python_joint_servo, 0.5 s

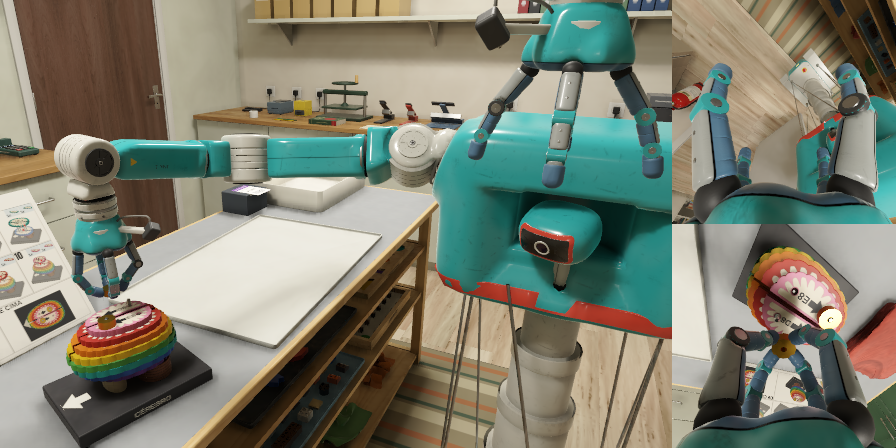R joints 41 80 -24 63 -99 100 -163, 434 -643 178, -1 0 -100, 88 -47 0, 18, tips 0 -16 120, 16 0 120, 0 15 120, -16 0 120. L joints 123 19 -62 55 -69 114 -20, 418 -18 457, 0 0 -100, 0 -100 0, 126, tips 0 73 123, 73 0 123, 0 -73 123, -73 0 123. Torso joints 414. Base. Camera 895 -7 550, -84 -42 -35, -45 89 1
right.servo_j([0.724, 1.403, -0.424, 1.105, -1.733, 1.749, -2.841])
right.gripper.move(0.018)
right.move_thumb(0.000, -0.016, 0.120)
right.move_index(0.016, 0.000, 0.120)
right.move_middle(0.000, 0.015, 0.120)
right.move_ring(-0.016, 0.000, 0.120)
left.servo_j([2.152, 0.338, -1.083, 0.957, -1.199, 1.992, -0.345])
left.gripper.move(0.126)
left.move_thumb(0.000, 0.073, 0.123)
left.move_index(0.073, 0.000, 0.123)
left.move_middle(0.000, -0.073, 0.123)
left.move_ring(-0.073, 0.000, 0.123)
torso.move(0.414)
base.move(0.000, 0.000, 0.000)

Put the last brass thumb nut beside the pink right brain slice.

right.servo_j([0.611, 1.451, -0.382, 1.263, -1.671, 1.716, -2.740])
right.gripper.move(0.003)
right.move_thumb(0.000, 0.010, 0.101)
right.move_index(-0.022, -0.002, 0.087)
right.move_middle(0.000, -0.022, 0.089)
right.move_ring(0.022, -0.002, 0.086)
left.servo_j([2.152, 0.337, -1.083, 0.954, -1.199, 1.992, -0.346])
